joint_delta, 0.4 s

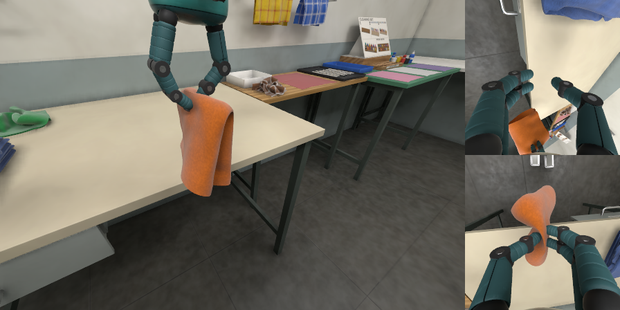R joints 92 59 -78 106 99 -79 -25, 441 -137 977, 0 11 -99, 0 99 11, 5, tips 0 -10 143, 12 11 145, -12 11 145. L joints 81 73 -83 125 60 -49 -102, 468 159 934, 46 -30 -84, 88 1 48, 28, tips 0 23 145, 12 -22 147, -12 -22 146. Torso joints 485. Base. Head -31 34. Camera 184 -46 1060, 70 -43 -56, -52 -85 0

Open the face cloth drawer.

R500500500500500500500495t500523487i500481491m500482491 L500500500500500500500501t500500500i500500500m500499500 B470568500
